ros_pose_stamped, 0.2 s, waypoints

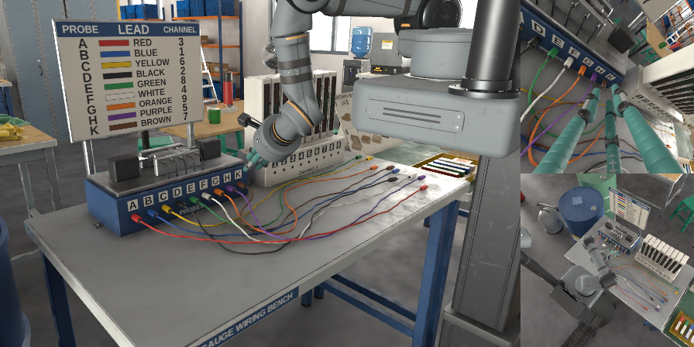R 517 67 143, 77 -24 -59, 57 -18 81, 27. Base. Camera -257 768 480, 69 -65 -33, -69 -73 0
pose: {position: {x: 0.5166, y: 0.0675, z: 0.1435}, orientation: {x: 0.718, y: 0.530, z: 0.269, w: 0.363}}
gripper: {position: 0.0268}
base: {forward: 0.0000, left: 0.0000, turn_left: 0.000}

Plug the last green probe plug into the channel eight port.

pose: {position: {x: 0.5148, y: 0.0073, z: 0.1455}, orientation: {x: 0.723, y: 0.520, z: 0.265, w: 0.370}}
